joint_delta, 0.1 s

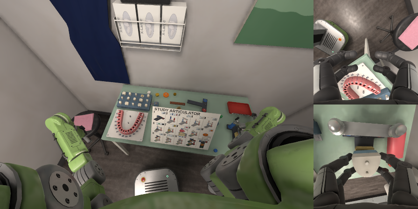R joints 62 7 59 19 25 -96 78, 307 -653 908, -2 -10 -99, -34 -93 10, 60, tips 19 -37 146, 18 38 146, -18 30 146, -18 -29 146. L joints 36 -22 65 55 138 121 -40, 392 424 927, 0 0 -100, 80 60 0, 37, tips 18 26 130, 18 -26 131, -18 -26 130, -18 26 130. Torso joints 840. Base. Head -7 56. Camera 103 -9 1675, 56 -7 -83, -12 -99 0

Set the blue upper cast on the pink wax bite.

R500496509501503493502505t500496500i500503500m500504500r500495500 L500500500500500500500499t500499499i500501499m500501500r500500500 B500500500
